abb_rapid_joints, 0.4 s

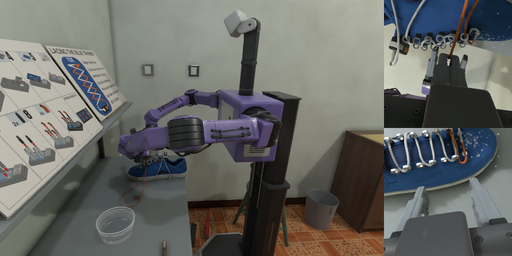R joints 87 62 78 106 -48 -59 -41, 488 -151 92, 3 61 -79, 100 -5 1, 60. L joints 99 27 62 87 -8 -51 119, 497 -42 124, -20 -76 -62, 98 -14 -14, 4. Torso joints 739. Base. Camera 379 862 567, -11 -94 -31, -99 10 2
T_ROB_R: MoveAbsJ [86.6,61.8,78.3,106.2,-48.1,-59.4,-40.9], vmax, fine, tool0;
T_ROB_R: g_MoveTo 60.0;
T_ROB_L: MoveAbsJ [98.9,27.0,61.6,86.7,-7.8,-51.1,118.5], vmax, fine, tool0;
T_ROB_L: g_MoveTo 4.4;
Set_torso [738.8];
Set_base [0.0,0.0,0.0];

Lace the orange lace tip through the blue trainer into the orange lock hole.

T_ROB_L: MoveAbsJ [98.2,23.0,61.6,83.5,-7.2,-51.4,121.2], vmax, fine, tool0;
T_ROB_L: g_MoveTo 0.0;
